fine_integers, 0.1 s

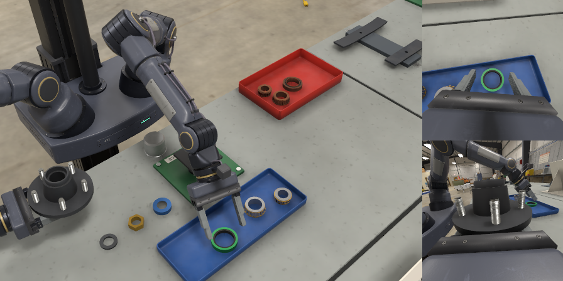R 400 -315 112, 17 99 -1, 99 -17 -1, 77. L 687 -57 60, 62 -16 -77, -25 -97 0, 76. Base. Camera 1170 -498 994, -55 45 -70, 64 76 -1
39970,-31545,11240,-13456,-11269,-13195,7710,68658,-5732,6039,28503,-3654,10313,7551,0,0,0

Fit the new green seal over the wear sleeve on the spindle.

39923,-31498,11749,-13303,-11156,-13293,6723,68703,-5916,4040,28498,-3656,10317,7551,-2,8,-1
